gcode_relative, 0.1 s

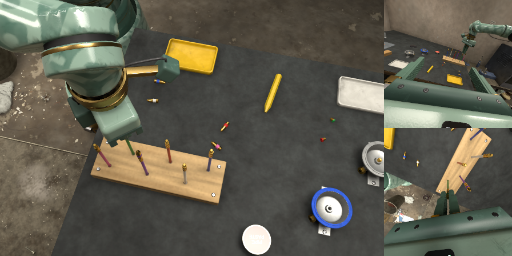R 626 -197 141, 0 1 -100, 99 -15 0, 7. L 454 257 240, 66 -74 -10, -74 -67 6, 110. Camera 861 -239 627, -32 24 -92, 60 80 0

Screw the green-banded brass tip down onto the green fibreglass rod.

T1 G91 G1 X0.0 Y0.0 Z0.0 A-0.1 B-0.1 C6.2 S5.1
